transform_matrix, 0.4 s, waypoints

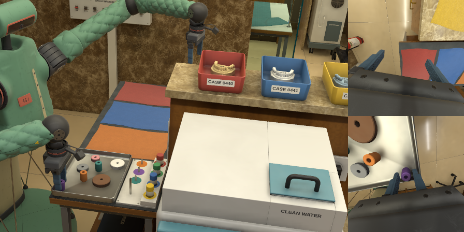R 569 -395 32, 0 0 -100, 24 -97 0, 35. L 699 501 184, 0 0 -100, 0 -100 0, 110. Base. Camera 1360 -1414 998, -32 81 -49, 92 39 4
right matrix: 0.972 0.237 0.005 0.569 0.237 -0.972 0.004 -0.395 0.006 -0.002 -1.000 0.032; gripper: 0.035
left matrix: 1.000 0.000 -0.002 0.699 0.000 -1.000 0.001 0.501 -0.002 -0.001 -1.000 0.184; gripper: 0.110
base: 0.000 0.000 0.000

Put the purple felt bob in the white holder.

right matrix: 0.972 0.236 0.005 0.568 0.236 -0.972 0.004 -0.395 0.006 -0.002 -1.000 0.031; gripper: 0.033
left matrix: 1.000 0.000 -0.001 0.699 0.000 -1.000 0.001 0.501 -0.001 -0.001 -1.000 0.184
